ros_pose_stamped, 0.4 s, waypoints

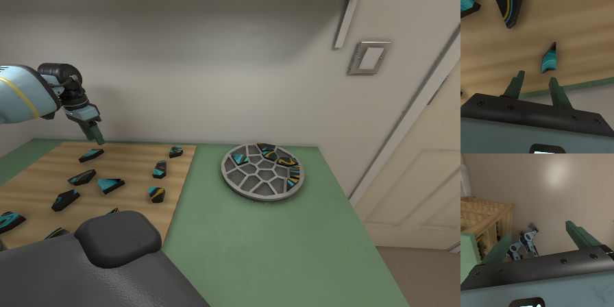R 306 -459 142, 0 1 -100, -50 -87 0, 110. L 300 758 79, 0 0 -100, -19 98 0, 50. Base. Head 40 38. Camera 205 56 423, 60 51 -61, 64 -77 0
right_pose: {position: {x: 0.3064, y: -0.4589, z: 0.1421}, orientation: {x: -0.967, y: 0.257, z: 0.002, w: 0.002}}
right_gripper: {position: 0.1100}
left_pose: {position: {x: 0.3000, y: 0.7583, z: 0.0787}, orientation: {x: 0.096, y: -0.995, z: 0.002, w: 0.002}}
left_gripper: {position: 0.0505}
base: {forward: 0.0000, left: 0.0000, turn_left: 0.000}
head: {pan: 0.700, tilt: 0.662}

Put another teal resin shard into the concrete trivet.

right_pose: {position: {x: 0.3066, y: -0.4589, z: 0.1420}, orientation: {x: -0.967, y: 0.257, z: 0.002, w: 0.002}}
left_pose: {position: {x: 0.2831, y: 0.7814, z: 0.0543}, orientation: {x: 0.158, y: -0.987, z: -0.002, w: 0.001}}
